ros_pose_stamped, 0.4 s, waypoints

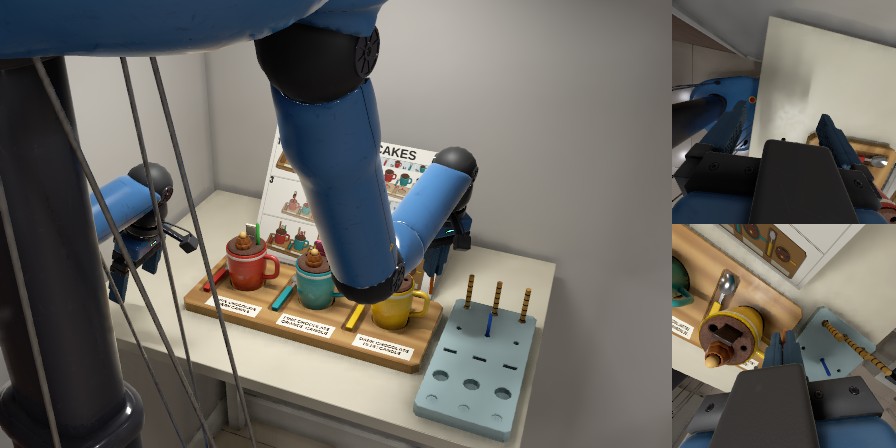R 555 -153 128, 8 11 -99, 84 -54 1, 6. L 216 293 102, -7 27 -96, 97 24 0, 94. Base. Camera -432 -582 843, 72 47 -51, 56 -83 3
right_pose: {position: {x: 0.5548, y: -0.1534, z: 0.1283}, orientation: {x: -0.875, y: -0.479, z: -0.063, w: 0.030}}
right_gripper: {position: 0.0057}
left_pose: {position: {x: 0.2164, y: 0.2934, z: 0.1019}, orientation: {x: -0.608, y: -0.781, z: -0.087, w: 0.113}}
left_gripper: {position: 0.0936}
base: {forward: 0.0000, left: 0.0000, turn_left: 0.000}

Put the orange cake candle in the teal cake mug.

right_pose: {position: {x: 0.5426, y: -0.0657, z: 0.1596}, orientation: {x: -0.875, y: -0.480, z: -0.063, w: 0.032}}
right_gripper: {position: 0.0061}
left_pose: {position: {x: 0.2165, y: 0.2935, z: 0.1019}, orientation: {x: -0.608, y: -0.781, z: -0.087, w: 0.112}}
